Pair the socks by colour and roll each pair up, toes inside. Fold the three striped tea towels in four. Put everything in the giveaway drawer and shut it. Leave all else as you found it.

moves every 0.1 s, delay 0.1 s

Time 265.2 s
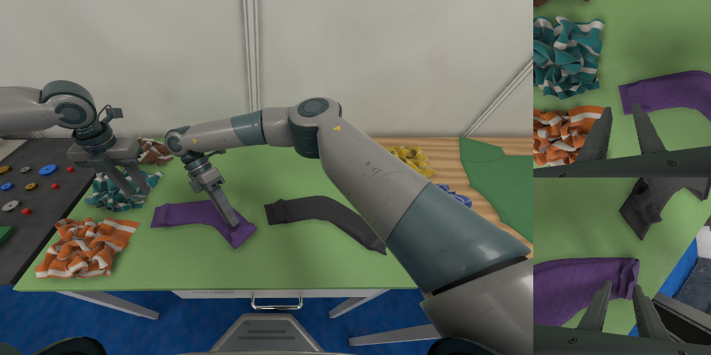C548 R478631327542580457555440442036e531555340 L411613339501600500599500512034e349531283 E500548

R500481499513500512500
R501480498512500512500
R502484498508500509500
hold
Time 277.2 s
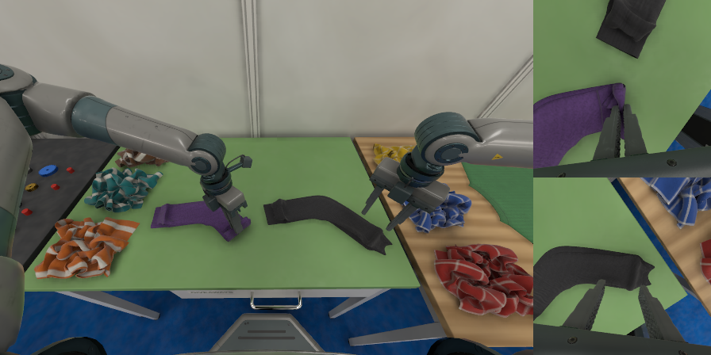C548 R577618322500600501572501430057e656540291 L480633323519597483570475433007e388540329 E500548

L494494504487499487500
L494495505487499487500
L494498505488499488500
L494499505489499489500
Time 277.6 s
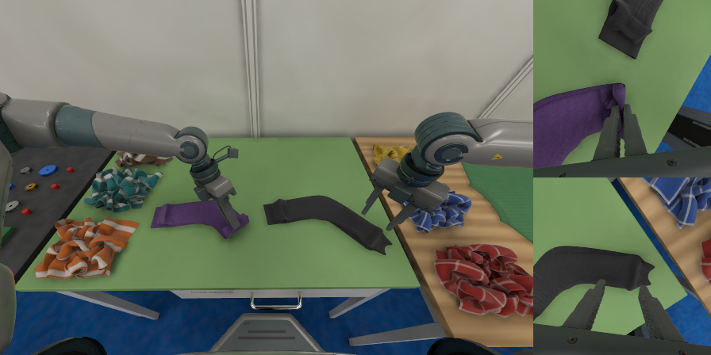C548 R577618322500600501572501430057e656540291 L479632325532590470565456438007e379546323 E500548

L494501504490499489500
L494502504490499489500
L493503504490499489500
L493504504490499489500
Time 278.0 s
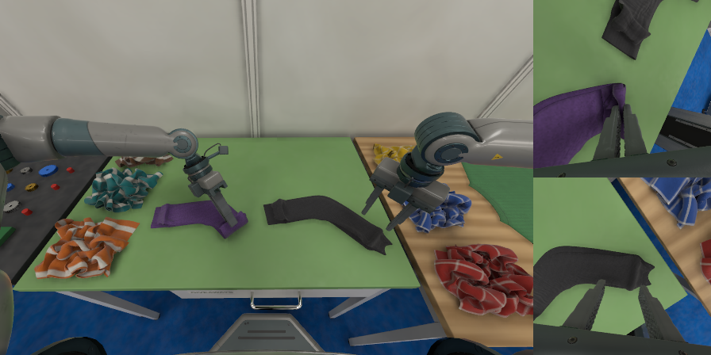C548 R577618322500600501572501430057e656540291 L477633326543581461560442445007e374554319 E500548

L493506505489499489500
L494507505489499489500
L494508505490499489500
L496506503
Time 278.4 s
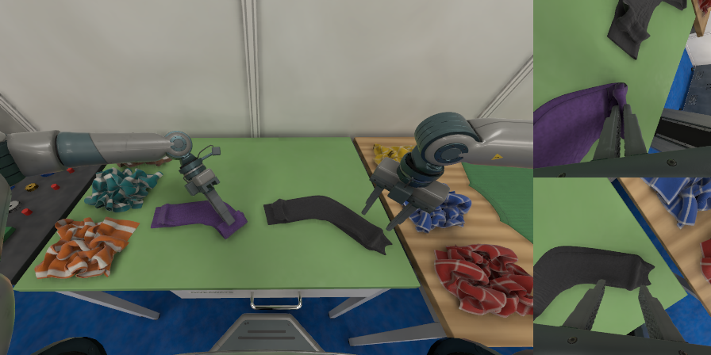C548 R577618322500600501572501430057e656540291 L475635328553570452552429453007e371562316 E500548

hold
hold
hold
hold
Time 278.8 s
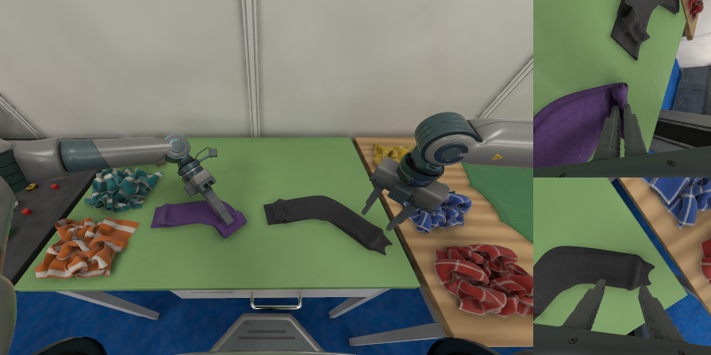C548 R577618322500600501572501430057e656540291 L474636329555567451550426455007e371564315 E500548

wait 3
L501498497499500500507
L503497496499500500515e503498503
L504496495e504497504
L504497496500501500509
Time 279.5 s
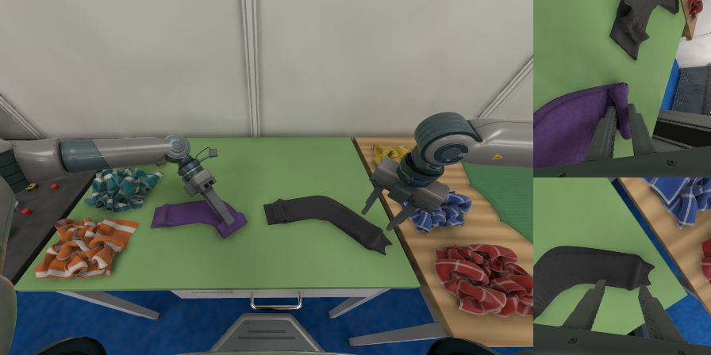C548 R577618322500600501572501430057e656540291 L475635329556567450550425456021e371564315 E500548

L503496497
L501497498
L498496500501500501500
L495496503502500502500
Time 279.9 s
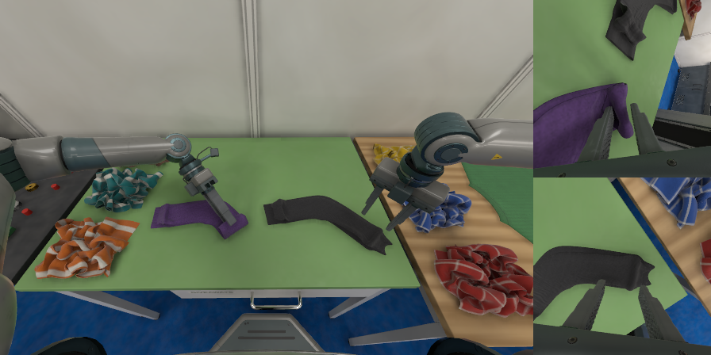C548 R577618322500600501572501430057e656540291 L476634328555567450550425456030e371563316 E500548

L491495507503500503500
L488495510
L486495512503500503500
L485495513503500503500
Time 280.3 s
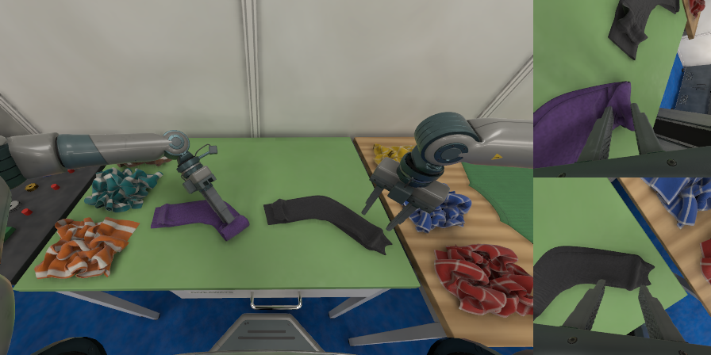C548 R577618322500600501572501430057e656540291 L473633330553569451552428454030e370561315 E500548

L487495511503500503500
L490494509503500503505
L493494505506500507500
L495494503510500511505
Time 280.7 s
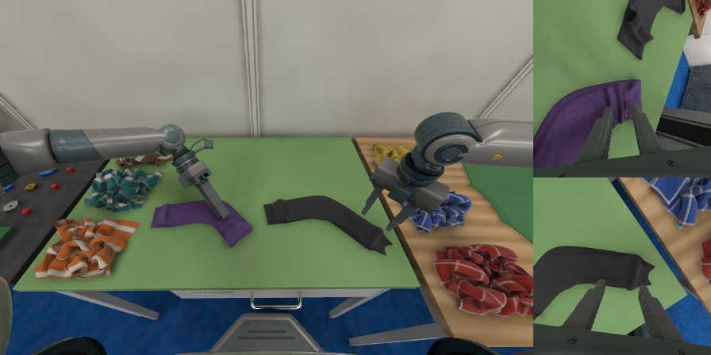C548 R577618322500600501572501430057e656540291 L469632333551572453554431452035e370559315 E500548

L497493502513500514500e506469507
L499491501515500515505
L500489500515500516500
L501488498515500516505
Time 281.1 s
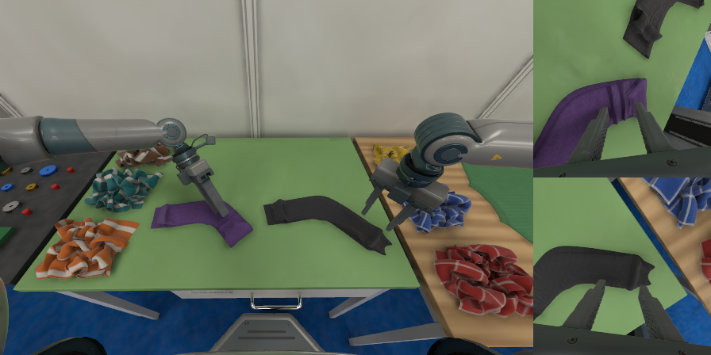C548 R577618322500600501572501430057e656540291 L468630334539585464563447443045e372549317 E500548

L503487497515500516500
L505487495515500515500
L504490496511500511500
hold
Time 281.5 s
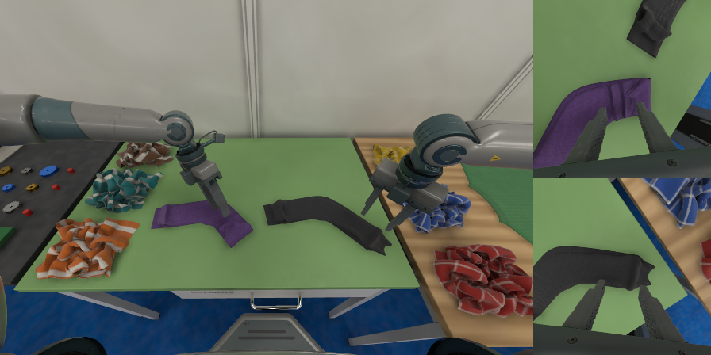C548 R577618322500600501572500430057e656540291 L469626334523595479571469436050e377538321 E500548

L500497498
hold
hold
hold
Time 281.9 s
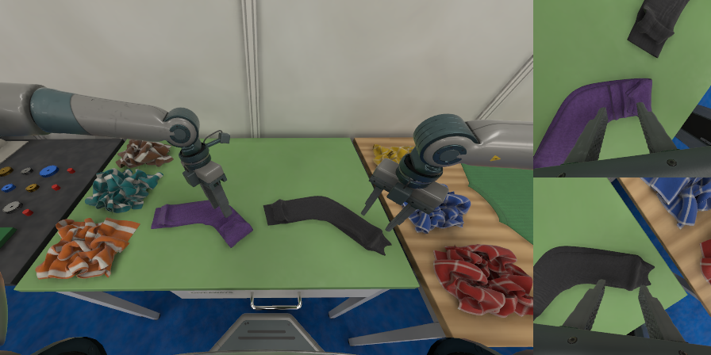C548 R577618322500600501572501430057e656540291 L469626333520596482572474436050e378537321 E500548

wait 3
L500500498
hold
hold
L500499499
hold
hold
L506502493504501504500
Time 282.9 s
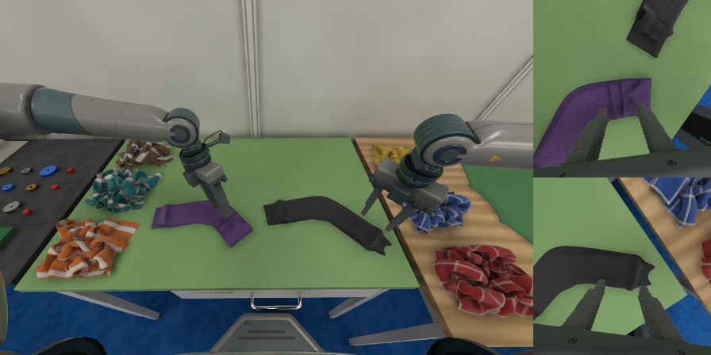C548 R577618322500600501572501430057e656540291 L470626333520596482572473436050e378537321 E500548

L512506486508502509503e530486518
L518509481512502512500e544481525
L520510479513502513500
L521510479513502513500
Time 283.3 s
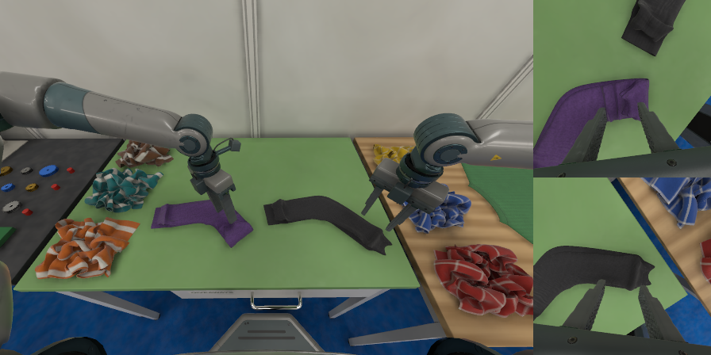C548 R577618322500600501572500430057e656540291 L474628329508599492573488432053e389532328 E500548

L520510478513502513500
L520509479514503513500
L519508480513503513500
L514506485510502509500
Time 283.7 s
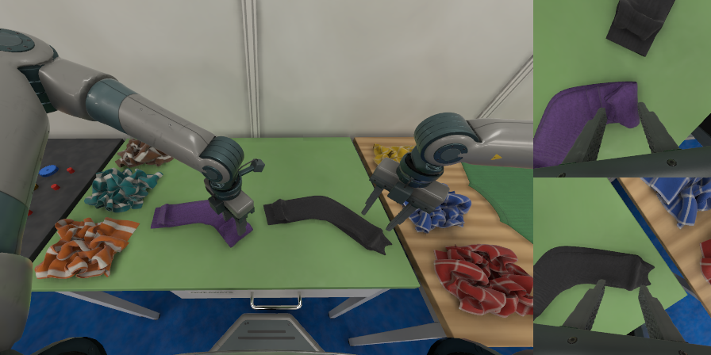C548 R577618322500600501572500430057e656540291 L481631322493600506571509430053e411528337 E500548

hold
hold
hold
hold
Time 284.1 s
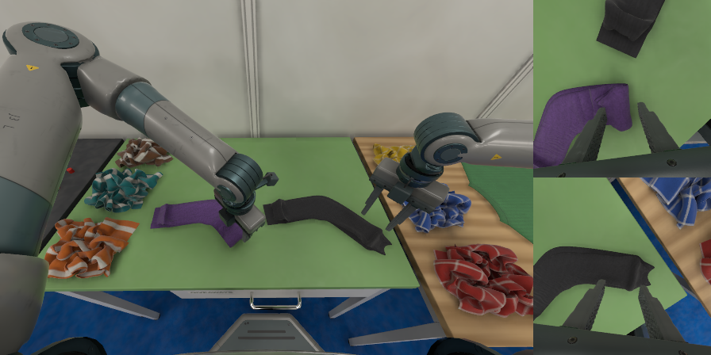C548 R577618322500600501572501430057e655540291 L482632320489599511570516430053e419528339 E500548

hold
L500503499
L499506499
L498509499499500500500
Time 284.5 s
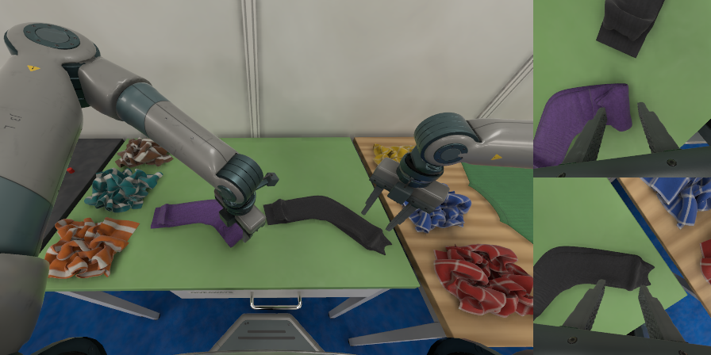C548 R577618322500600501572501430057e656540291 L483632320489599511570516430053e419529339 E500548

L498510500
L498509500
L498509500
L498508500
